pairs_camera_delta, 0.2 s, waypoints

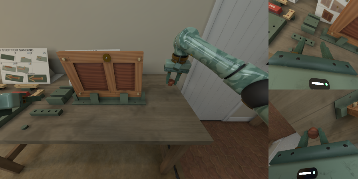R 208 -44 503, 1 74 68, -98 -14 16, 34. L -442 43 375, -17 3 99, 98 -12 17, 52. Base. Head 0 36. Camera 428, 0 -81 -59

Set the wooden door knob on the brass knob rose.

R: position x=-22 y=-17 z=-25 rotation rx=+8.4 ry=-9.2 rz=-10.5 grip=-10 | L: position x=+0 y=+0 z=+0 | base forward=+0 left=+0 turn_left=+0.0
